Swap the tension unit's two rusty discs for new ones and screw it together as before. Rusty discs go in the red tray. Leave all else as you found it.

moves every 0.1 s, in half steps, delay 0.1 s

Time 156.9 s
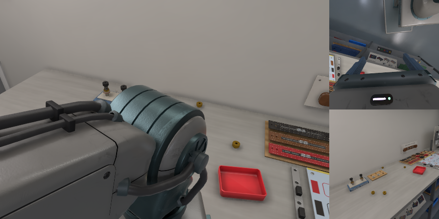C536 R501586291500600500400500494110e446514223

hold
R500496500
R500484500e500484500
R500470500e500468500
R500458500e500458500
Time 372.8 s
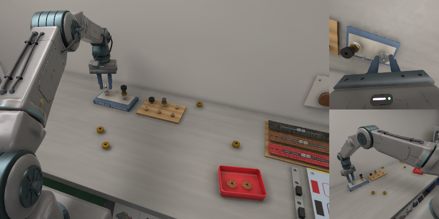C536 R439633485500600500400500495029e436544403

R500512500
R500510500
R502510500
R502510498
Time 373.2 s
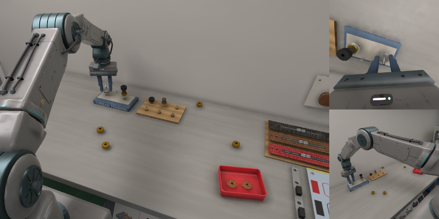C536 R439636485500600500400500495029e436545403

R500508498
hold
hold
R500500500
hold
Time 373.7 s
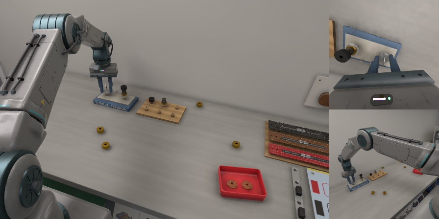C536 R439637485500600500400500495029e436546403

hold
R500500500500500500513
hold
hold
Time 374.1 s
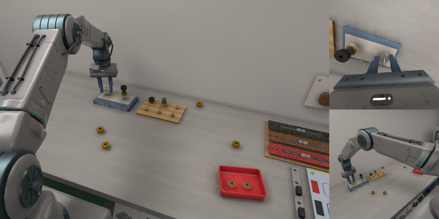C536 R439637485500600500400500495042e436546403

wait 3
R500490500
R500476500
R502458500
R504444498
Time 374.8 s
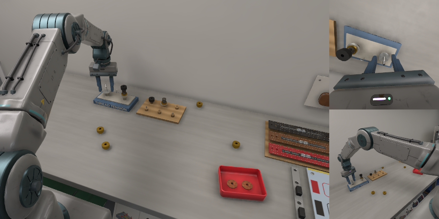C536 R439635485500600499400500495042e436545403

R514438498
R529442493
R562460488
R590476483
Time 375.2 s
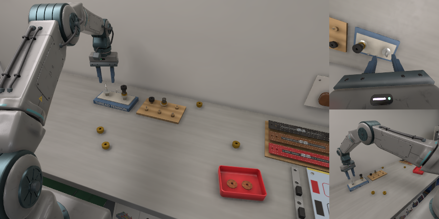C536 R442623484500600500400500495042e438539400

R607490479
R609496477
R609500479
R611502480
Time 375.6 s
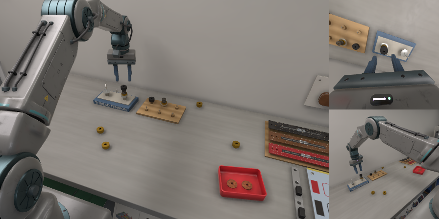C536 R464619480500600500400500495042e448535398

R611502478
R609502477
R607512479
R600526483
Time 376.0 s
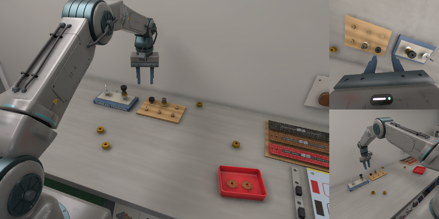C536 R487620476500600500400500495042e461536396

R576544486
R549554489
R523546494
R508530499
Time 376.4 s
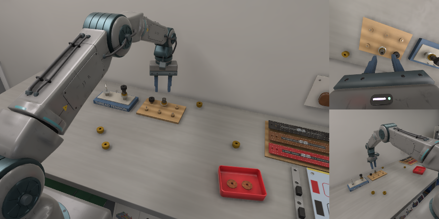C536 R504628472499600499400499495042e470544396

R500516500
R500506500
R500502500
hold
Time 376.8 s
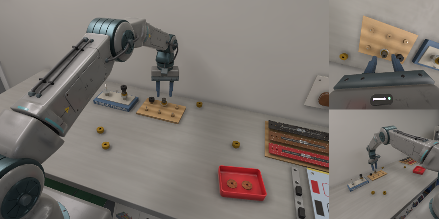C536 R505633472500600500400500495042e471546397

hold
R500500500
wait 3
R500510500
R500520500
R498534500
R498540500
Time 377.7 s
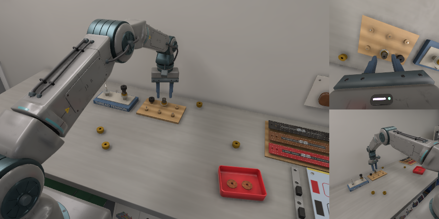C536 R505635472500600500400500495042e471547397

R500536500
R500526500
R500514500
R500506500
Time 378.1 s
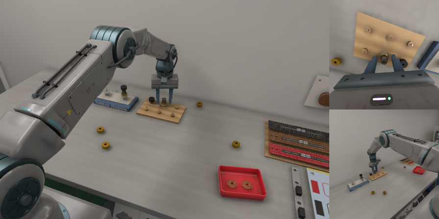C536 R505642472500600500400500495042e472551398

hold
R500502500500500500481
hold
R500500500
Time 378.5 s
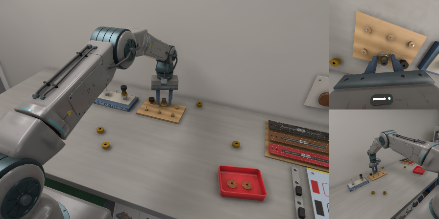C536 R505643472500600500400500495040e472552398

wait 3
R500490500
R500476500
R500454500
R496432502e487464493
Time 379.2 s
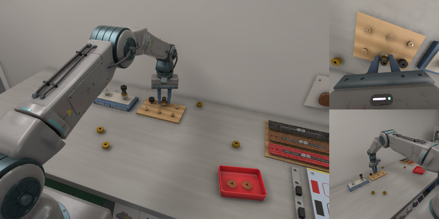C536 R505641472500600500400500495029e471551398

R490412503
R479400504
R461402506
R440414512
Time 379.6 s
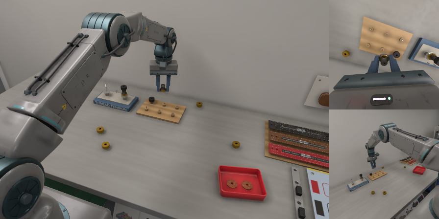C536 R503624473500600500400500495029e468541396

R416442517
R399470519
R391490521
R391496521
